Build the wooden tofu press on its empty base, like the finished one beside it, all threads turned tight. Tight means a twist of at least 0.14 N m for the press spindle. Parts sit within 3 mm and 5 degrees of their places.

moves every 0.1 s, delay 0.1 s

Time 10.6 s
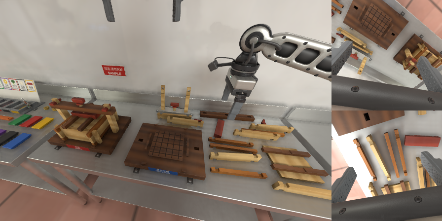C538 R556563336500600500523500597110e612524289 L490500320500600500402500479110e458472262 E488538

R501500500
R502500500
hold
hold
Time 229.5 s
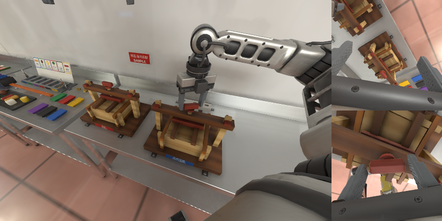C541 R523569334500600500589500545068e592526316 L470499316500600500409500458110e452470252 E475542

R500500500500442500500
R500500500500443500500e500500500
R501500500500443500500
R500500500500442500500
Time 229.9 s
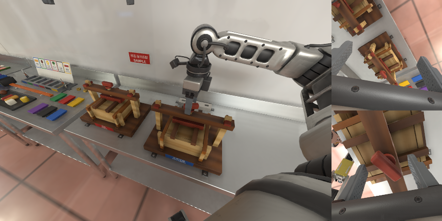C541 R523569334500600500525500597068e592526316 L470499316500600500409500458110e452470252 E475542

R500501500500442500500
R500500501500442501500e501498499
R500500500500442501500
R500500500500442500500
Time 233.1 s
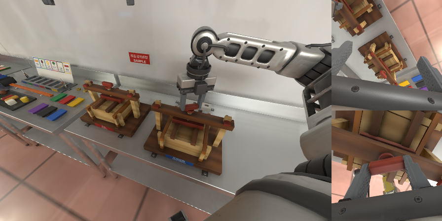C541 R523571334500600500598500521055e593526316 L470499316500600500409500458110e452470252 E475542

R500500501500507500500
R500500500500513500500
R500500500500516500500
R500500500500517500500
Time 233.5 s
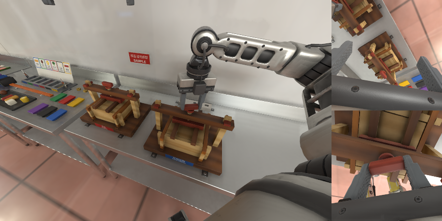C541 R523571334500600500600500505055e593526316 L470499316500600500409500458110e452470252 E475542

R500500500500517500500
R500500500500516500500
R499501500500516500500
R499501500500517500500
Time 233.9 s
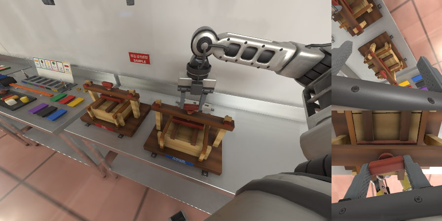C541 R523571334500600500598500481055e592526316 L470499316500600500409500458110e452470252 E475542

R500501500500517500500e501496499
R500501500500516500500
R500501500500511500500
hold
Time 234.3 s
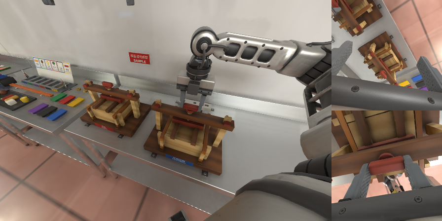C541 R523571334500600500593500462055e592525316 L470499316500600500409500458110e452470252 E475542

R500500500500500500500
hold
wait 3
R500500500500500500522
hold
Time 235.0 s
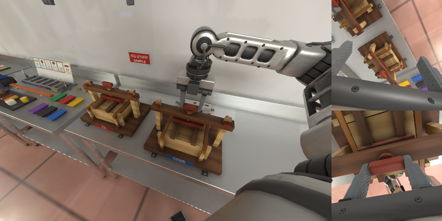C541 R523571334500600500593500463055e592525316 L470499316500600500409500458110e452470252 E475542

hold
hold
hold
hold
R500492500500500500533
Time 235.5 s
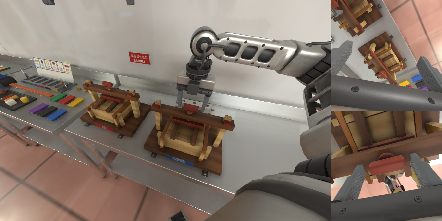C541 R523571334500600500593500463077e592525316 L470499316500600500409500458110e452470252 E475542

R500482500
R500471500
R500464500
R500461500
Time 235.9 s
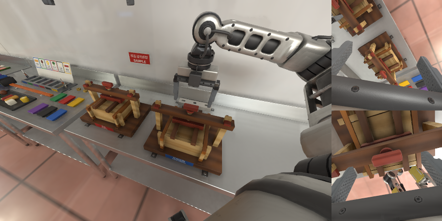C541 R523560334500600500593500463110e591522316 L470499316500600500409500458110e452470252 E475542

R500464500
R500478500
R500492500
hold
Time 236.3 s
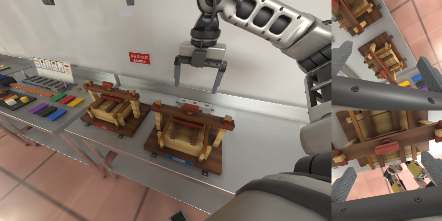C541 R523549334500600500593500463110e589518317 L470499316500600500409500458110e452470252 E475542

hold
hold
hold
hold
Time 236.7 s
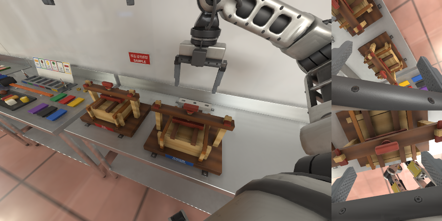C541 R523549334500600500593500463110e589518317 L470499316500600500409500458110e452470252 E475542

hold
hold
hold
hold
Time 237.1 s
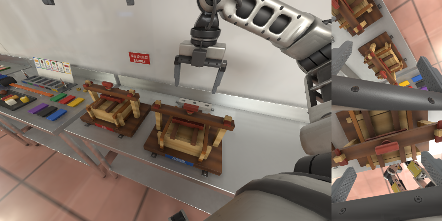C541 R523549334500600500593500463110e589518317 L470499316500600500409500458110e452470252 E475542

done
